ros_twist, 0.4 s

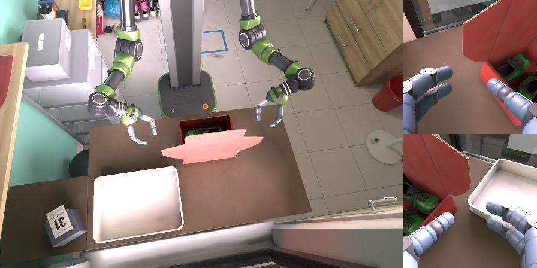R 677 -243 234, 66 47 -58, 57 -82 0, 40, tips 0 -29 145, 12 28 146, -12 29 146. L 679 275 235, 66 -48 -58, -59 -81 0, 43, tips 0 31 145, 12 -29 147, -12 -29 147. Base. Camera 1070 -113 1171, -37 9 -93, 17 99 3

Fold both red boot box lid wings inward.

right_twist: {linear: {x: 0.110, y: 0.073, z: -0.005}, angular: {x: -0.04, y: 0.05, z: 0.23}}
right_gripper: {position: 0.044}
right_thumb: {thumb_x: 0.000, thumb_y: 0.000, thumb_z: 0.000}
right_index: {index_x: 0.000, index_y: 0.003, index_z: 0.001}
right_middle: {middle_x: 0.000, middle_y: 0.000, middle_z: 0.000}
left_twist: {linear: {x: 0.115, y: -0.059, z: -0.005}, angular: {x: 0.03, y: 0.04, z: -0.24}}
left_gripper: {position: 0.043}
left_thumb: {thumb_x: 0.000, thumb_y: 0.000, thumb_z: 0.000}
left_index: {index_x: 0.000, index_y: 0.000, index_z: 0.000}
left_middle: {middle_x: 0.000, middle_y: 0.000, middle_z: 0.000}
cmd_vel: {linear: {x: 0.000, y: 0.000}, angular: {z: 0.000}}
